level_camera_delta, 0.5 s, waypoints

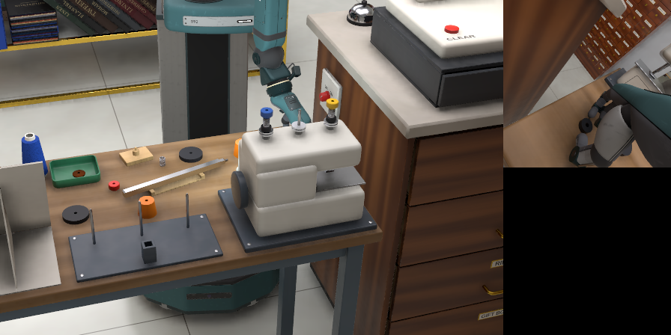R 134 1094 1728, 0 100 0, 56 0 -83, 19, tips 17 23 107, 17 71 107, 7 43 74. Camera 1090, 1 56 83, 100 -2 0

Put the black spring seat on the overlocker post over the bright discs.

R500500500500500500487t500508500i500494500m500500500
